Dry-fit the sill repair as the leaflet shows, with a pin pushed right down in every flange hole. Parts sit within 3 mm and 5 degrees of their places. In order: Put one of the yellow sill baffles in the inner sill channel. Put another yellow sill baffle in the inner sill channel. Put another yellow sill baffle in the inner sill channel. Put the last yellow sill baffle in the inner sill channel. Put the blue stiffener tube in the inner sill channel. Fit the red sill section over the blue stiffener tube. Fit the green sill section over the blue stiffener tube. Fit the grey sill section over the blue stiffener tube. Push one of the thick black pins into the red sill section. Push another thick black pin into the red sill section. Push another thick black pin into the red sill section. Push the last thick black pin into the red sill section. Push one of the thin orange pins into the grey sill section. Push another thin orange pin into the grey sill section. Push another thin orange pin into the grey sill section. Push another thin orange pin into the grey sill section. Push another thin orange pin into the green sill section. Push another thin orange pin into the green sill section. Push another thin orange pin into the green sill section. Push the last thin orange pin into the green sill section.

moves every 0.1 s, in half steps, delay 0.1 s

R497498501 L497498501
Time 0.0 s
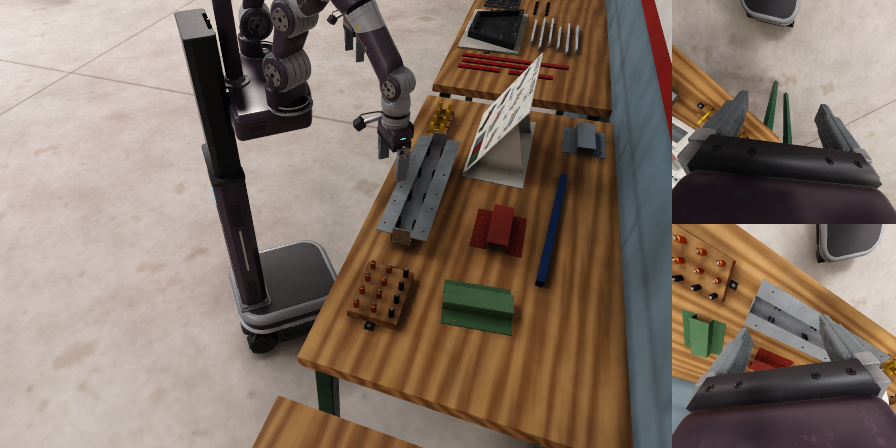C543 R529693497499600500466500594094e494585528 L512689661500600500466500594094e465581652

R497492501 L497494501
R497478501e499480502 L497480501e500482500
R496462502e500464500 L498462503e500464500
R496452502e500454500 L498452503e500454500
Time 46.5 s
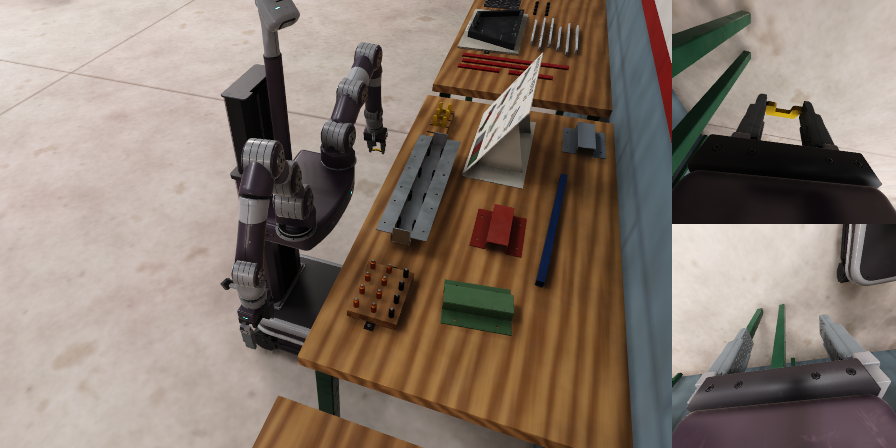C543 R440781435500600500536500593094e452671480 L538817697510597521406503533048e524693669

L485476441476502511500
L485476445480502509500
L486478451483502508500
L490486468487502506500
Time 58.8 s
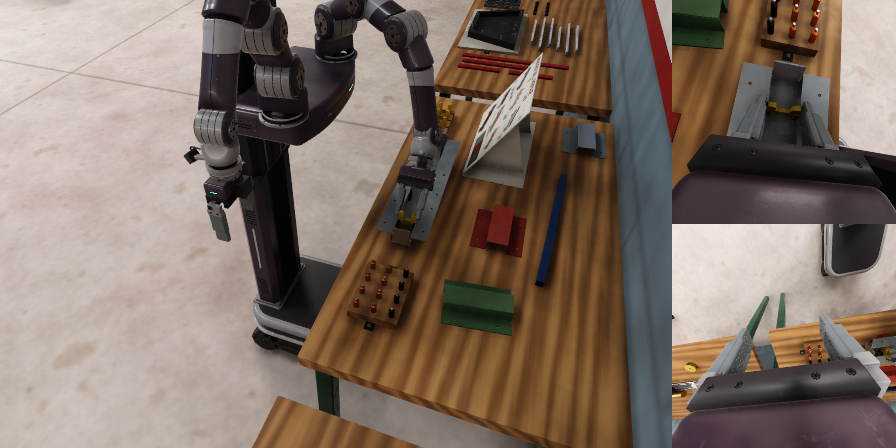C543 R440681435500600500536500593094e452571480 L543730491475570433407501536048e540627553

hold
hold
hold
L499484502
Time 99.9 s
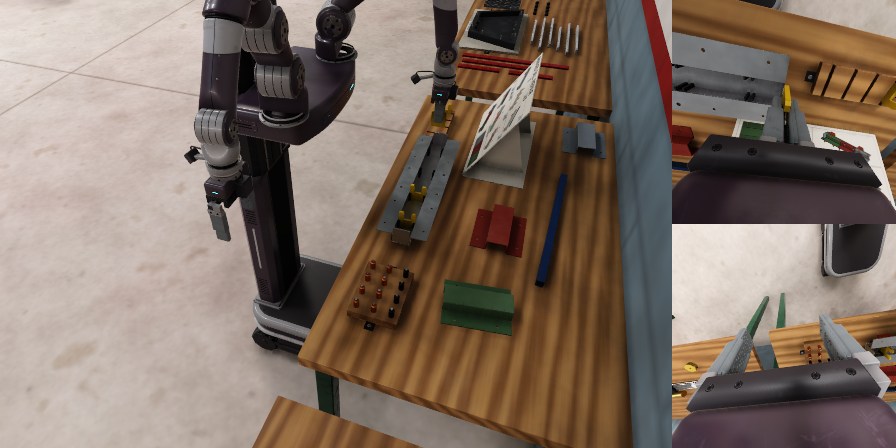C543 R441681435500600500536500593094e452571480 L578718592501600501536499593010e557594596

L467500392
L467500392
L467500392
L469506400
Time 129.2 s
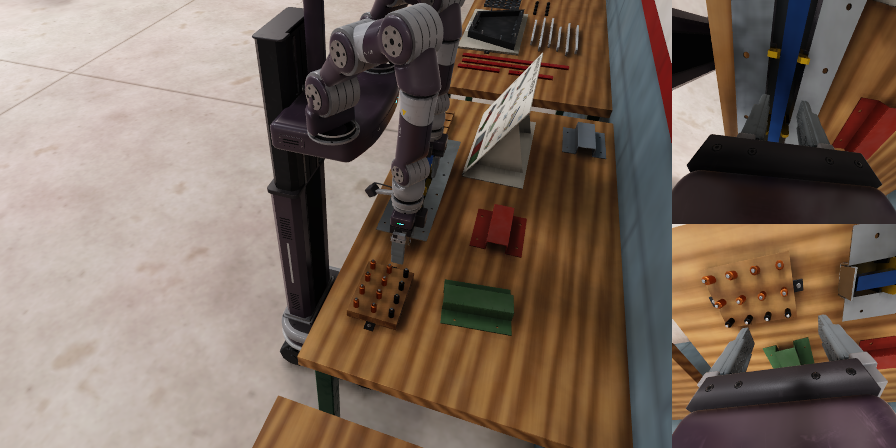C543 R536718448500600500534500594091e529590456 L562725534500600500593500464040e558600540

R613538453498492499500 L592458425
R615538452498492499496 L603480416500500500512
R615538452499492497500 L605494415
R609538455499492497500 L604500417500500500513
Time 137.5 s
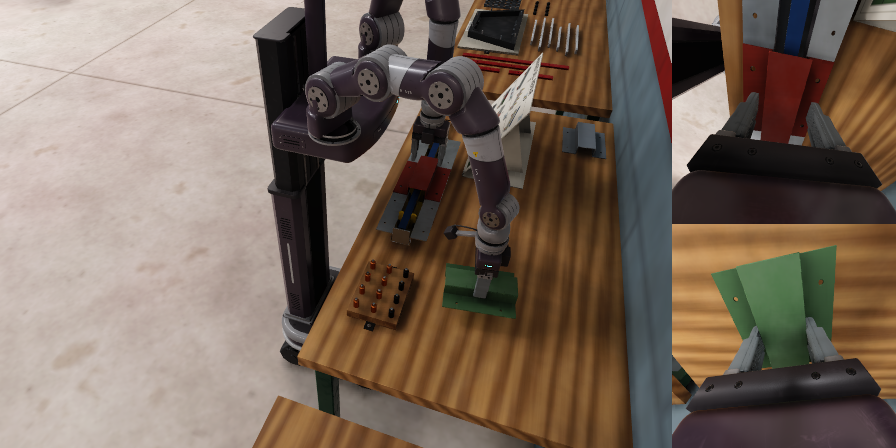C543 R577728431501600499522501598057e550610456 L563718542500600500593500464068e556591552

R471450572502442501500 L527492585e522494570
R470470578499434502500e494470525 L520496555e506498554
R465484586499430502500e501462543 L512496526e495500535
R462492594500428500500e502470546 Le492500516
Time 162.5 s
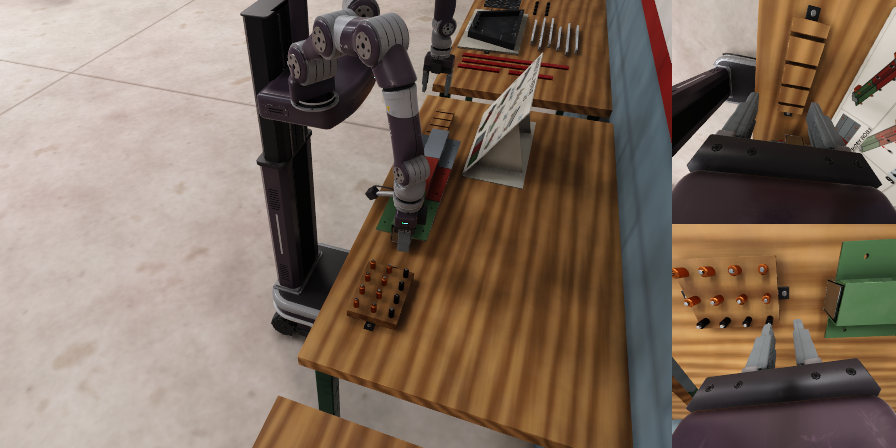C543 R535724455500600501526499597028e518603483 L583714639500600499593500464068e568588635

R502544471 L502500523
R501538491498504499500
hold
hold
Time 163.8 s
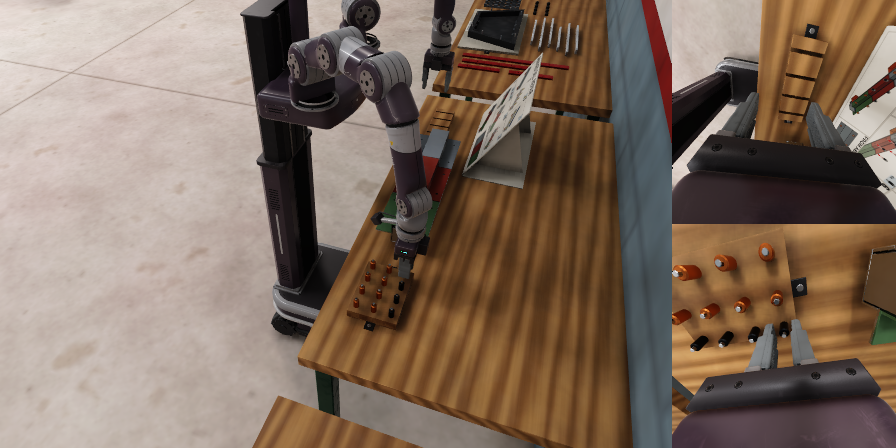C543 R536741449499600500536500593023e521621476 L583714643500600500593500464068e568589640

R497500501498500499477
hold
R499498502500500500500
hold
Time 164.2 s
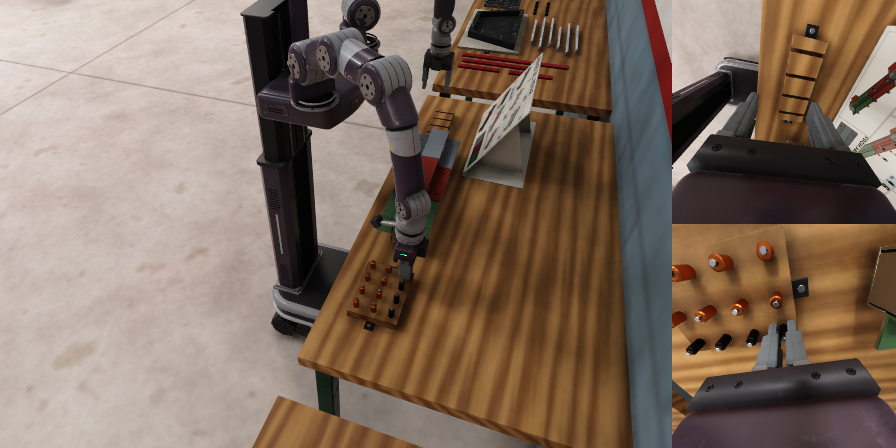C543 R536742449500600499536501593012e521621476 L583714643500600500593500464068e568589640

R499494502
R499472502
R500446504
R505418522
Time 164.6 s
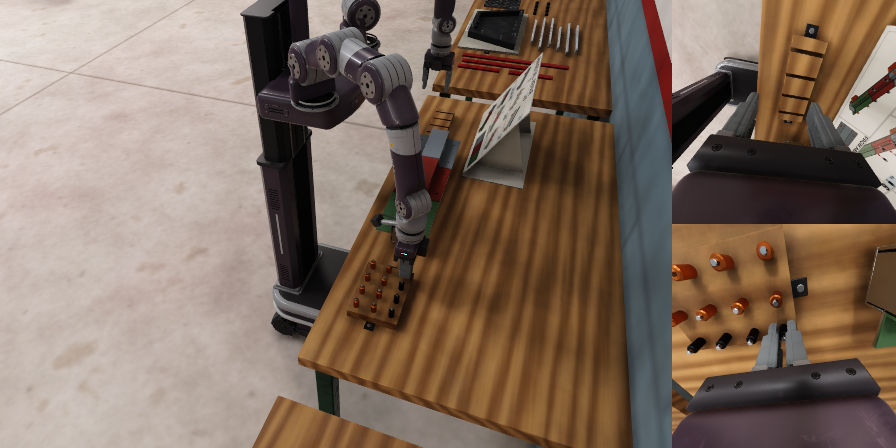C543 R537740449500600499536501593012e521620476 L583714643500600500593500464068e568589640

R514404545
R529420577
R542448607
R548476620
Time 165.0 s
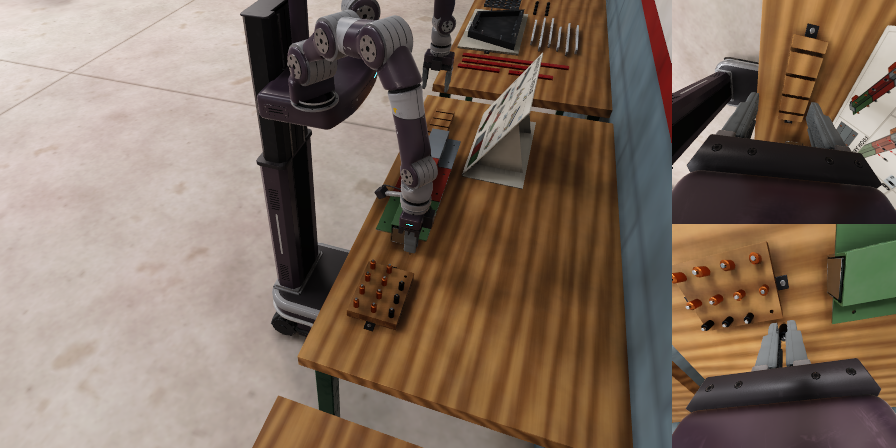C543 R540722458500600499536501593012e522603485 L583714643500600500593500464068e568589640

R548492622
R548498622
R547500624
R547500624
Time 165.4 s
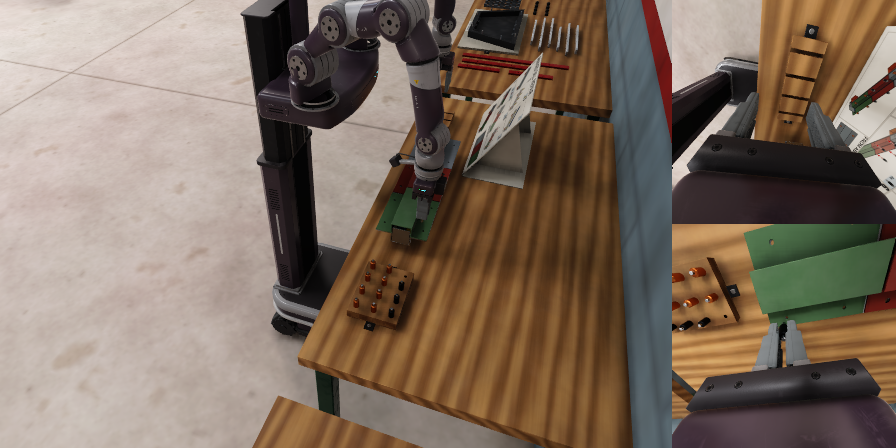C543 R551719483499600498536502593012e531597500 L584714643500600500593500464068e568589640

R547500624
R547500624
R547500624
R547500624
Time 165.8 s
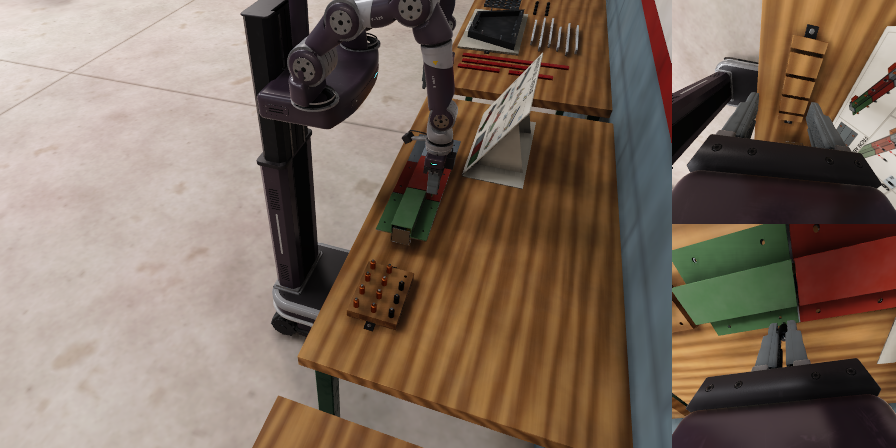C543 R561719509499600498536502593012e540596519 L583714643500600500593500464068e568589640

R546500621
R541502608504500498500
R533504590
R522512559
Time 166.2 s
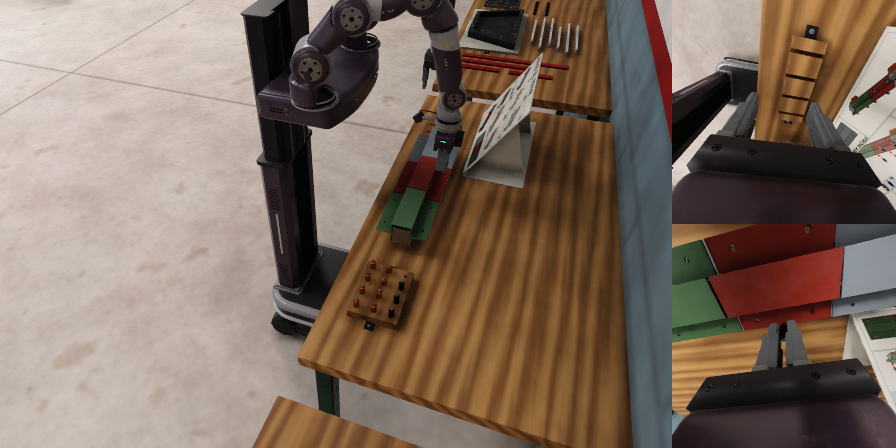C543 R572719533499600498536502593012e545597537 L584714643500600500593500464068e568589640

R512520534
R505516515
hold
hold
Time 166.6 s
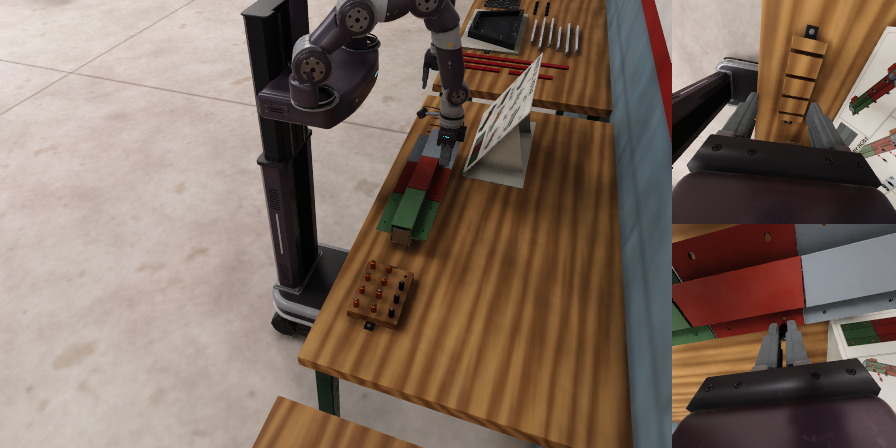C543 R575723542500600499536501593012e547601542 L584714643500600500593500464068e568589640

hold
hold
hold
R497500498
hold
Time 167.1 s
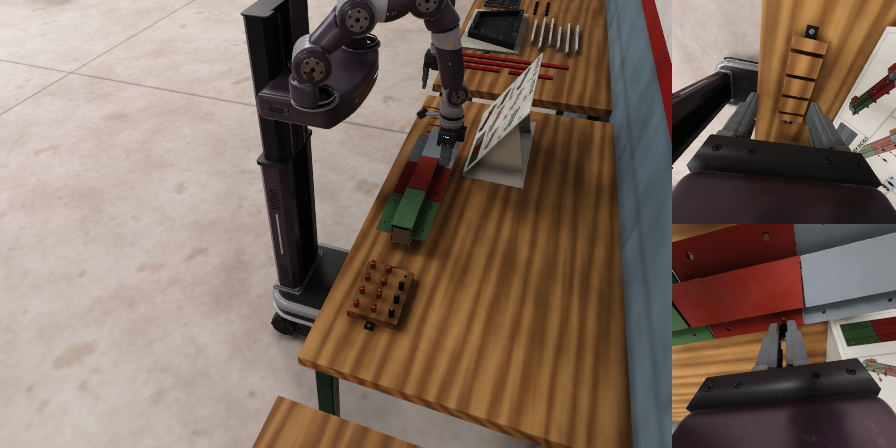C543 R575723542500600499536501593012e547601542 L584714643500600500593500464068e568589640

R497498498
hold
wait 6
R499510497
R502520497
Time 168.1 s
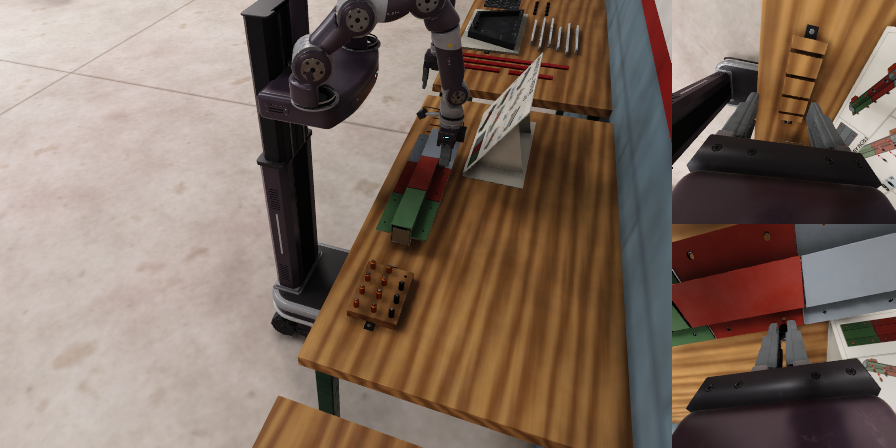C543 R575723542500600499536501593012e548602542 L584714643500600500593500464068e568589640

R502524497
R499522497
R497518498
R498510499
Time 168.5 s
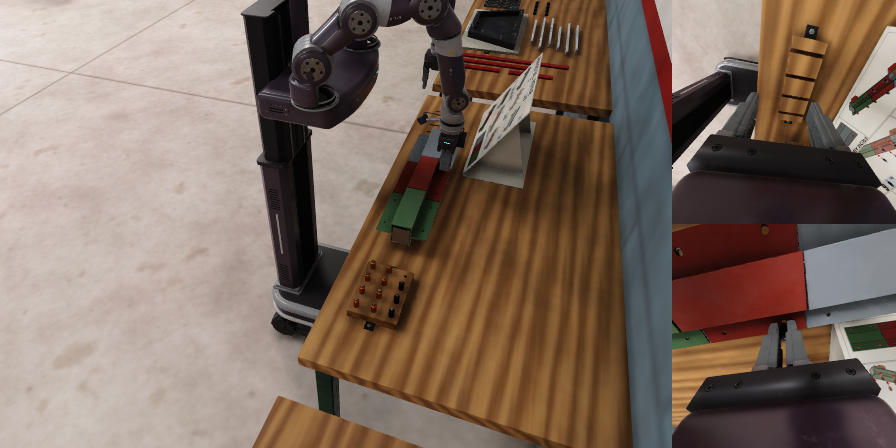C543 R576728542500600499536501593012e550606542 L584714643500600500593500464068e568589640

hold
R496500500
hold
hold
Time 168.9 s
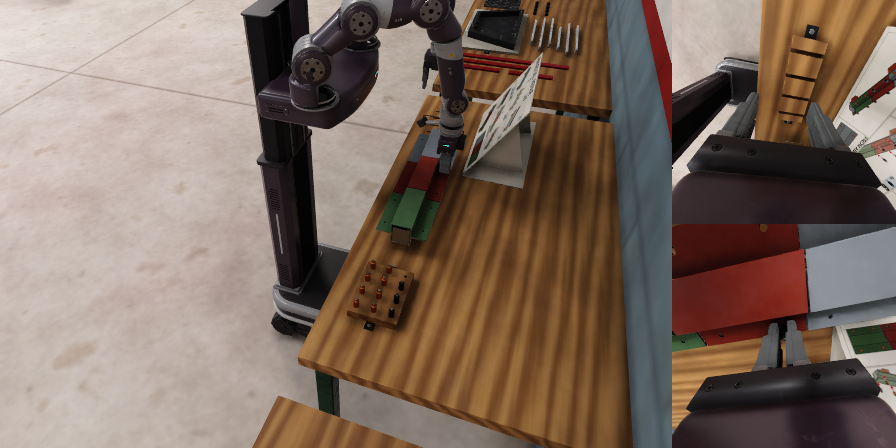C543 R576729542500600499536501593012e550607542 L584714643500600500593500464068e568589640

R498506499
R498514499
R498512499
R498502499500500500511
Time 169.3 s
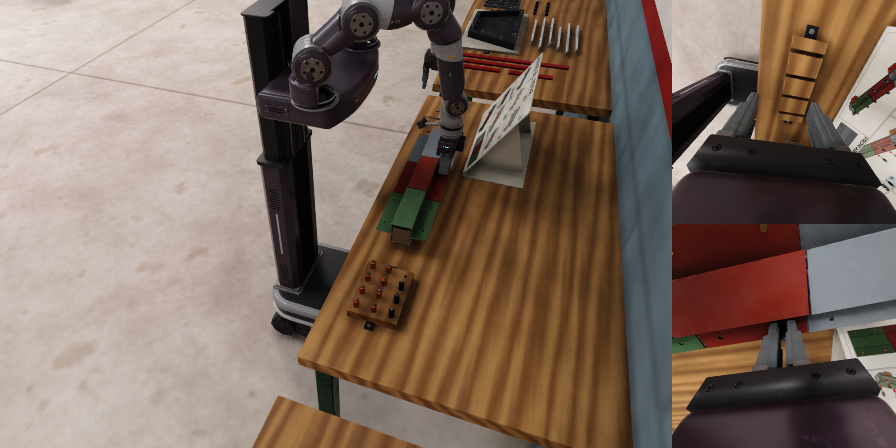C543 R576731542500600499536501593012e551608542 L584714643500600500593500464068e568589640

hold
hold
hold
R497494498
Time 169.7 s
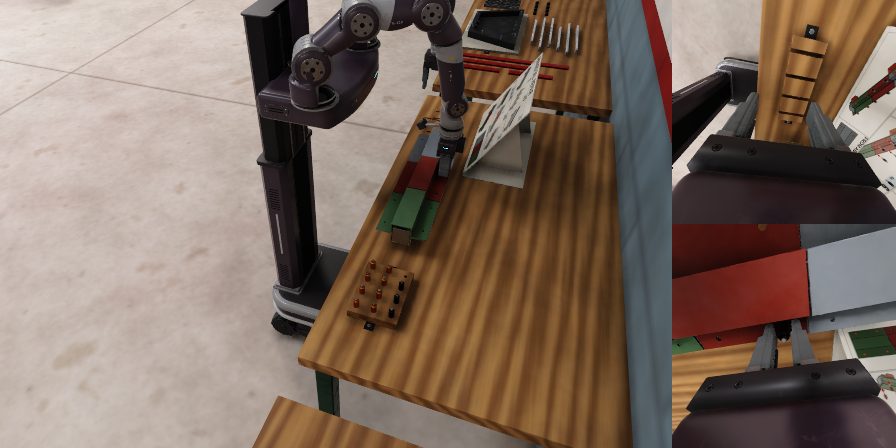C543 R576732542500600499536501593023e551609542 L584714643500600500593500464068e568589640

R496472500
R495444497
R490412482
R482398461
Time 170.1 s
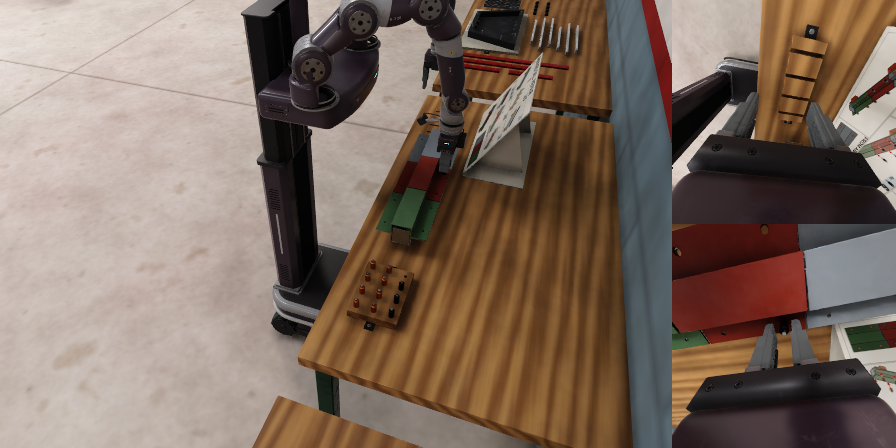C543 R576726541500600499536501593023e549604542 L584714643500600500593500464068e568589640

R466430422
R453474390
R448496373
R444498370499500502503
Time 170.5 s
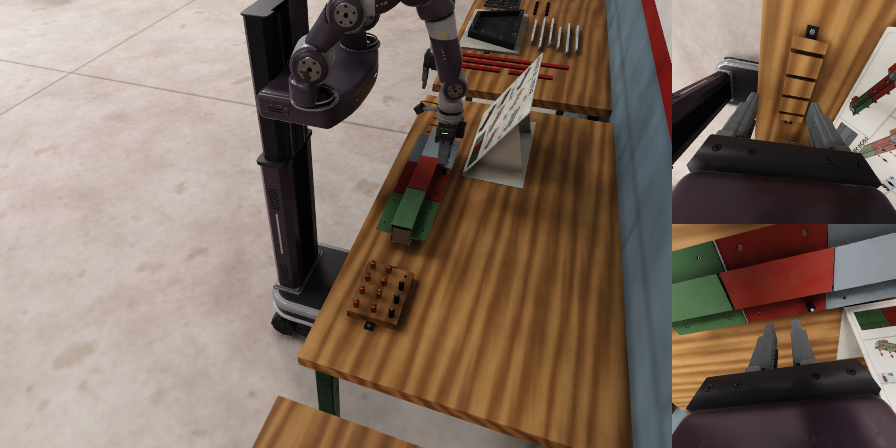C543 R569712527500600500536500593023e540591532 L583714643500600500593500464068e568589640

R443500372
R445500373
R445498373
R443498372
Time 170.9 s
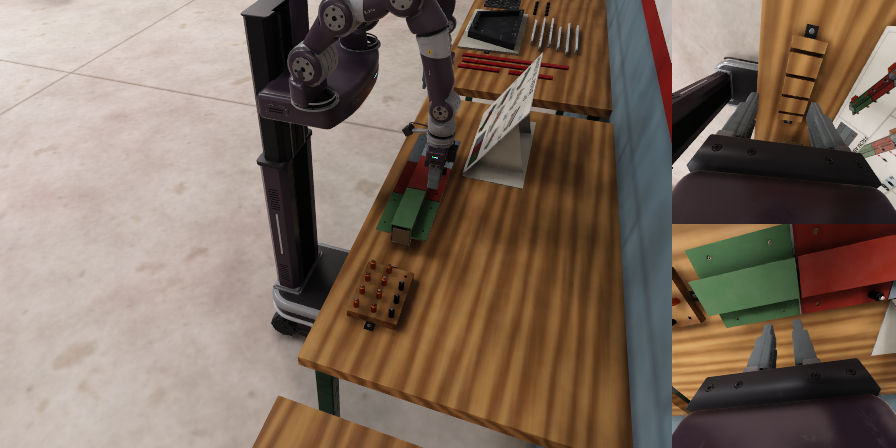C543 R558712500500600501536499593026e533590513 L584714643500600500593500464068e568589640

R443500372
R444500370
R446500372
R445500373499500502503
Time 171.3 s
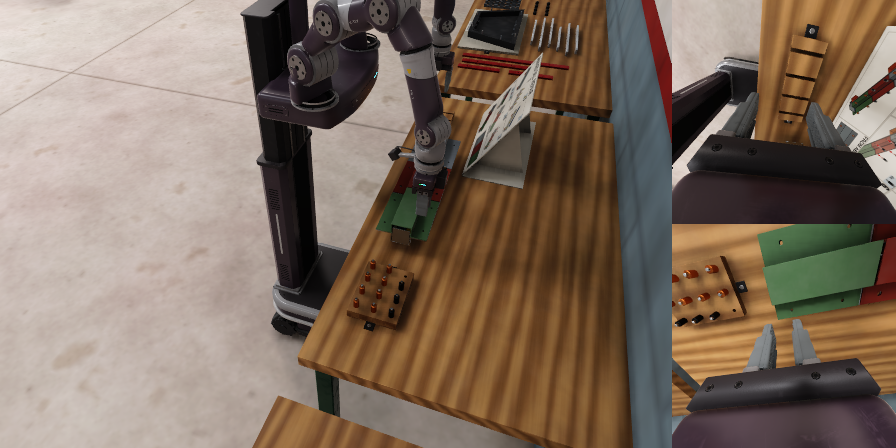C543 R547712473500600501536499593026e524593497 L583714643500600500593500464068e568589640

R445500373
R448504380
R460530409
R474558444
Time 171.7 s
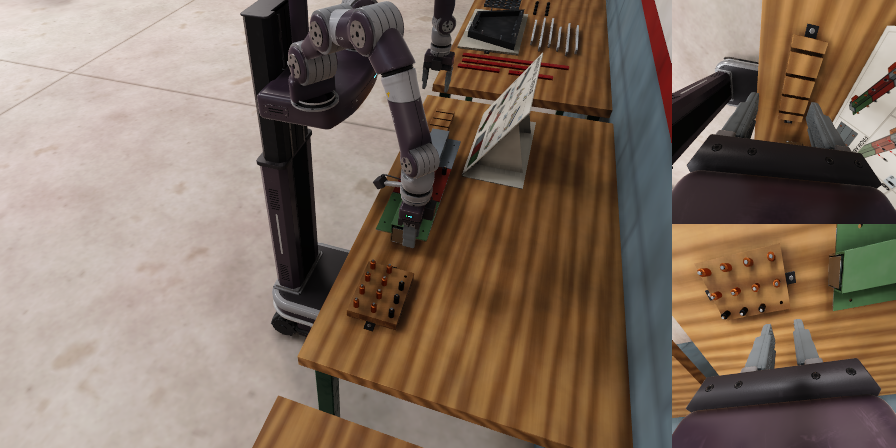C543 R536712447500600502536499593029e515599483 L583714643500600500593500464068e568589640

R485572472
R493574489
R497566498
R497552501
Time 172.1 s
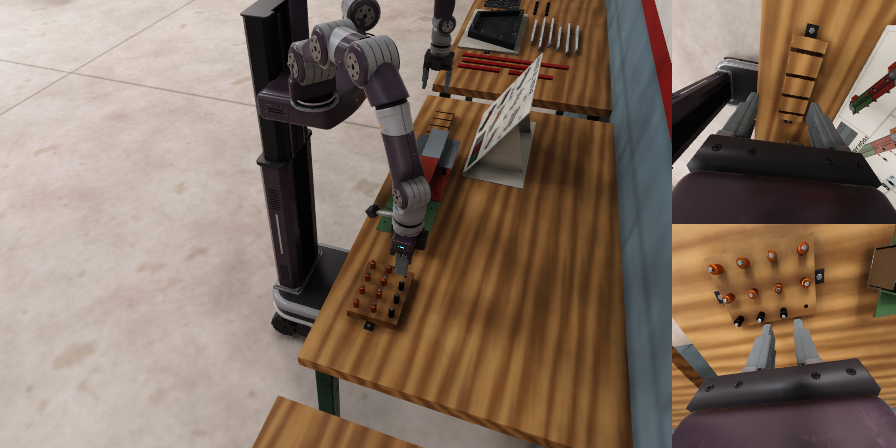C543 R532726439499600501536499593029e514613475 L583714643500600500593500464068e568589640

R497528501
R499508502498500499500
hold
R499498502
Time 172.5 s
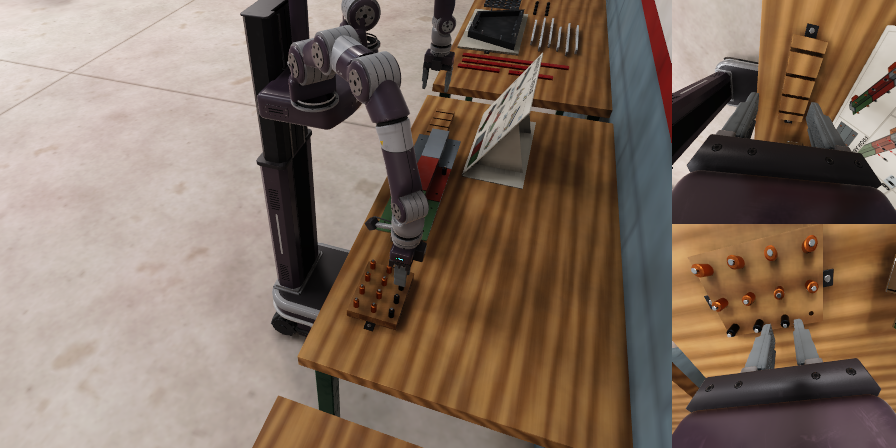C543 R532733438499600501536500593029e515618474 L583714643500600500593500464068e568589640

hold
hold
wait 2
R500498504
hold
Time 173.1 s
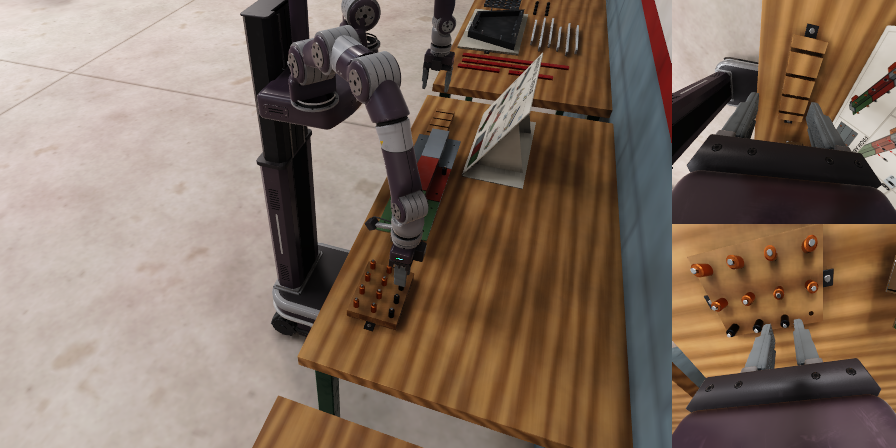C543 R532733438499600501536500593029e515618474 L583714643500600500593500464068e568589640

hold
hold
R499522502
R500544504498500499494
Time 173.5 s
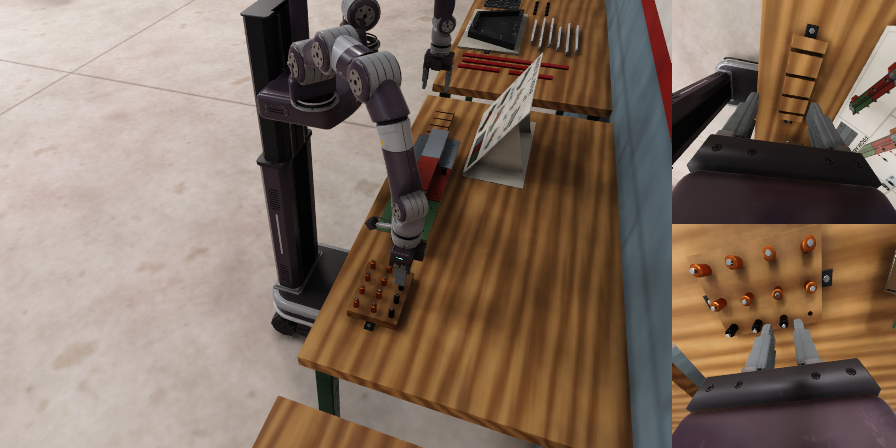C543 R532734439500600500536500593029e515618474 L583714643500600500593500464068e568589640

R500540504
R498524503
R497510501
R497500501498500499477
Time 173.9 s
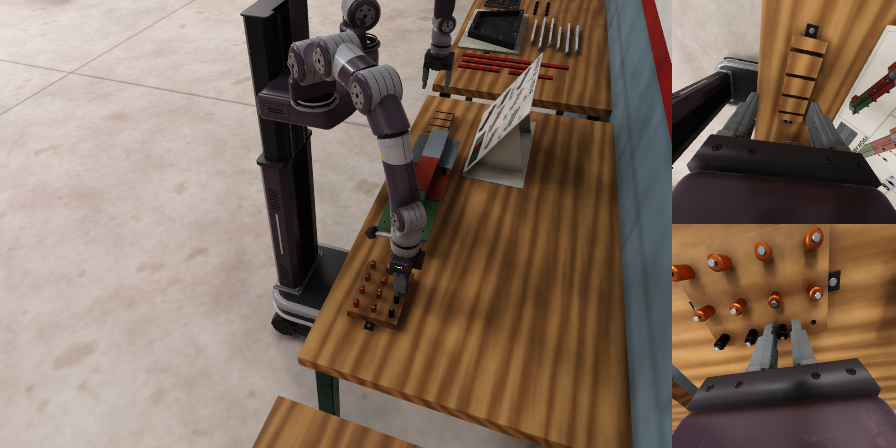C543 R532742439500600500536500593023e516625473 L583714643500600500593500464068e568589640

R499498502
hold
hold
R499492502
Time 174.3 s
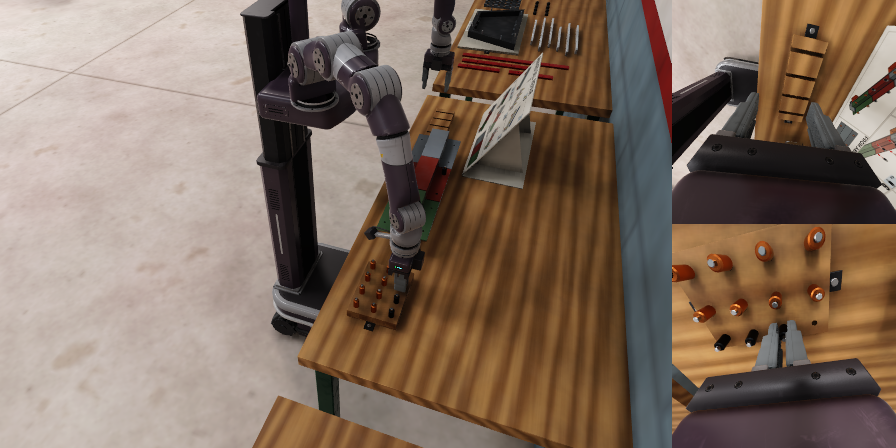C543 R532742439500600499536501593012e516625473 L583714643500600500593500464068e568589640

R499470502
R500440504
R500406519
R504386538
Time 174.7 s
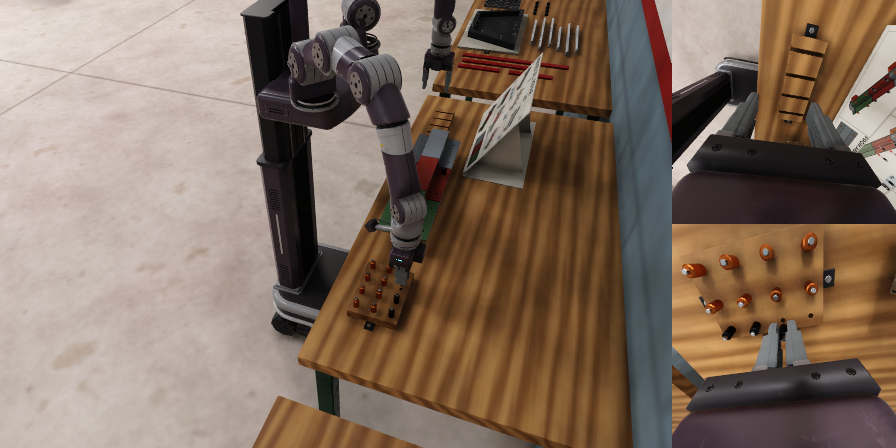C543 R533733440500600499536501593012e515619474 L583714643500600500593500464068e568589640

R511398573
R514426606
R517460627
R518484637504500500500
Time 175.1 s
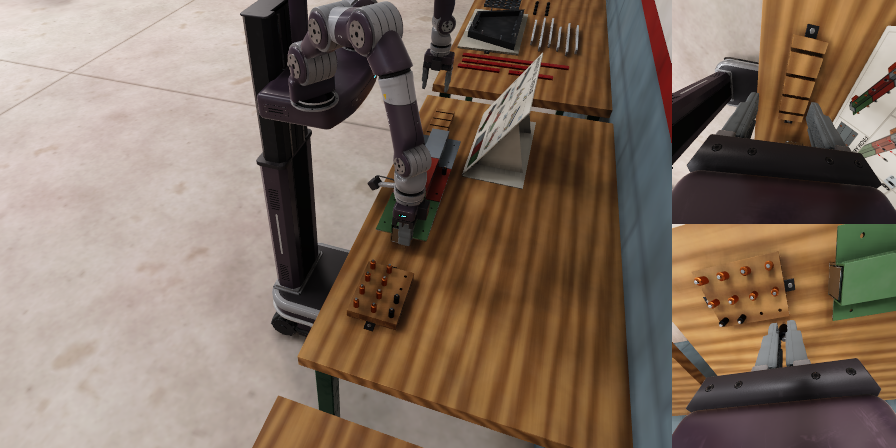C543 R535714456500600498536502593012e516598485 L583714643500600500593500464068e568589640

R519496639
R519498639
R519500639
R519500639
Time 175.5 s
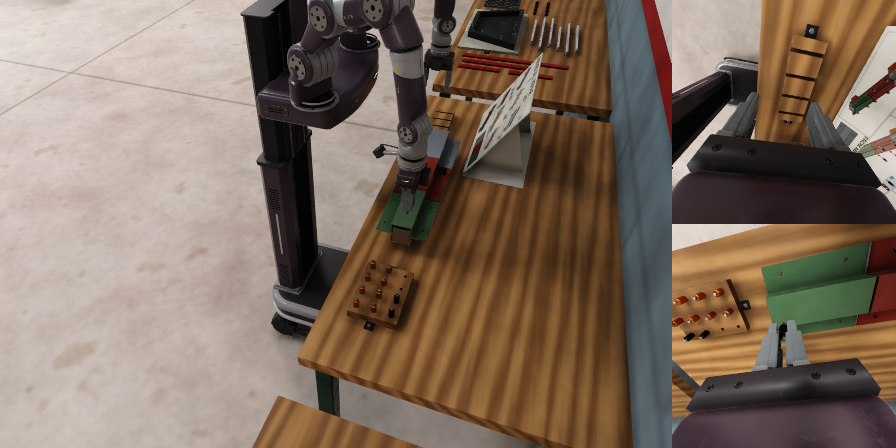C543 R540713486500600499536501593012e522591500 L583714643500600500593500464068e568589640

R519500639
R520498640
R519498639
R519500639
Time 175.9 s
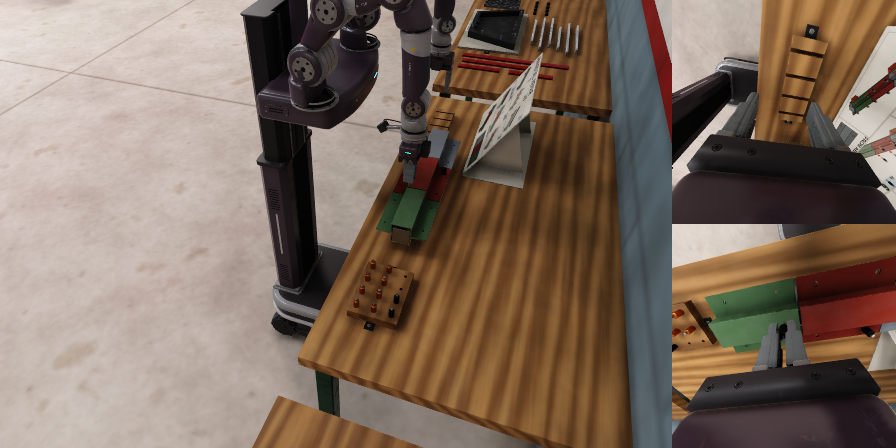C543 R545714515500600499536501593012e530588518 L583714643500600500593500464068e568589640

R519504639e535500605 Le498500499
R518506632e526506606
R515516611
R511526585
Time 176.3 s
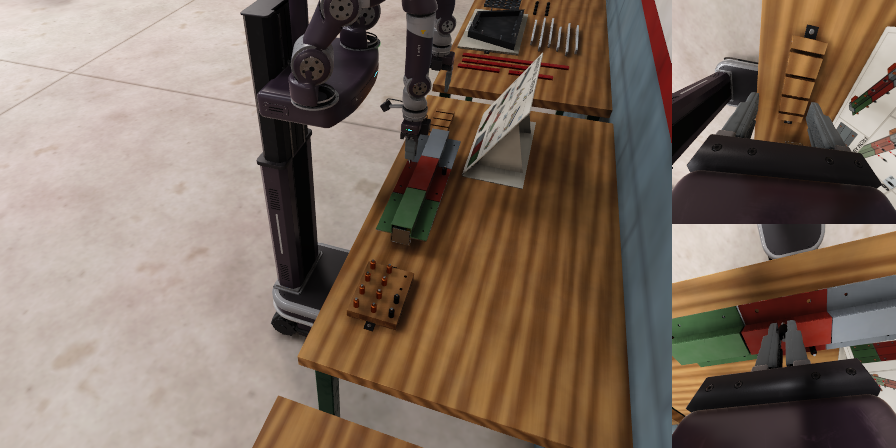C543 R549715543500600500536500593012e537588540 L584714643500600500593500464068e568589640

R505536548
R502542520e513540520 Le502500501
R500528504
hold
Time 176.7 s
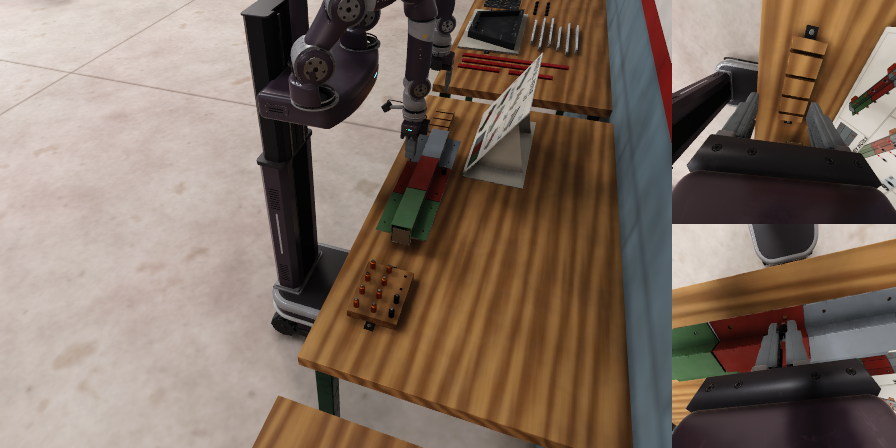C543 R550723552500600500536500593012e540597550 L584714643500600500593500464068e568589640

hold
hold
R497500501
hold
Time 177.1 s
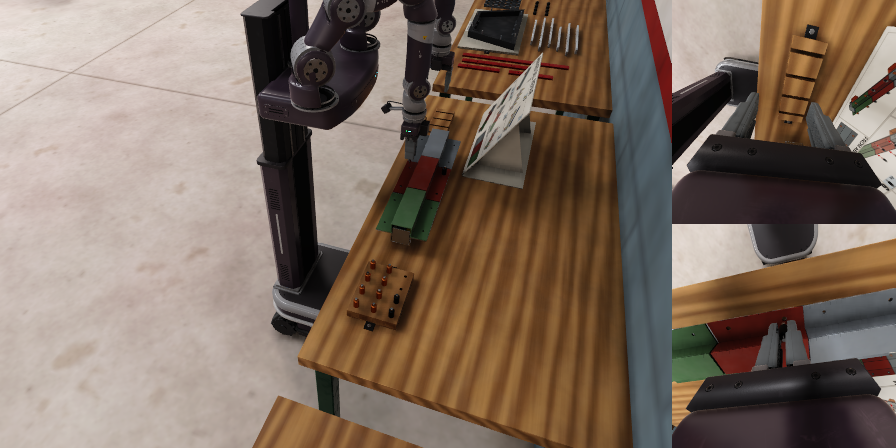C543 R550723552500600500536500593012e540596551 L583714643500600500593500464068e568589640

hold
hold
hold
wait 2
R499508497e497510498 Le502500501
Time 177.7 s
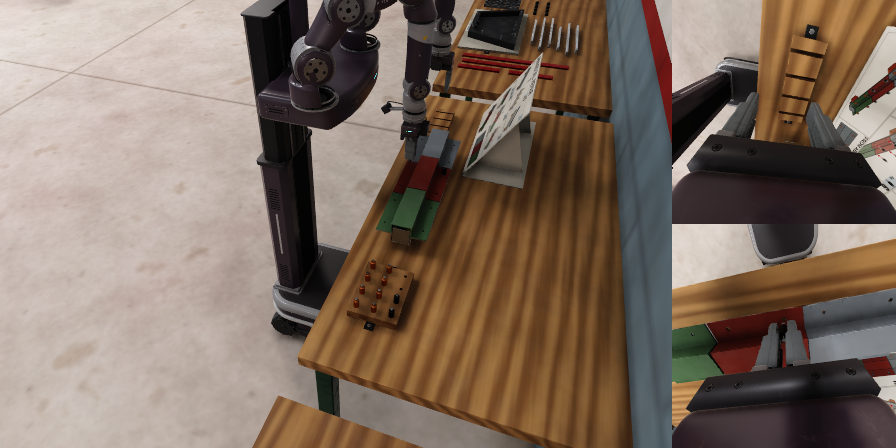C543 R550723552500600500536500593012e540597551 L583714643500600500593500464068e568589640

R499518497e499520497 Le503500502
R499522497e503524499 Le503500502
R498522499
R496518500
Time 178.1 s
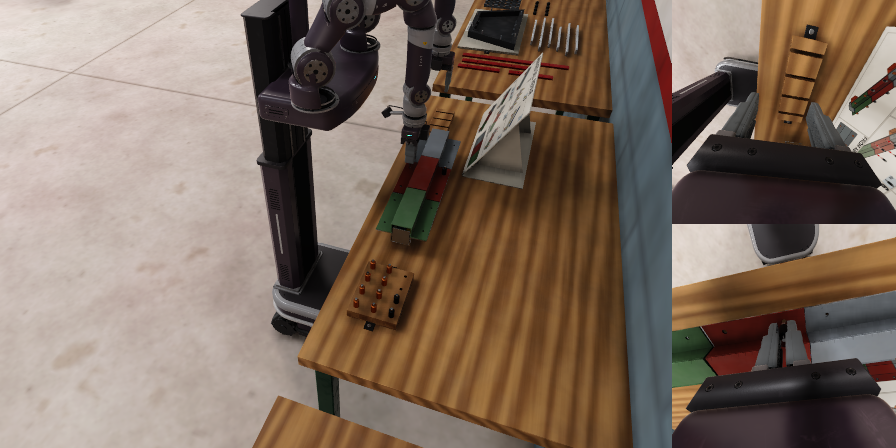C543 R551727552500600500536500593012e540600550 L584714643500600500593500464068e568589640

R496510500
hold
R498500499
hold
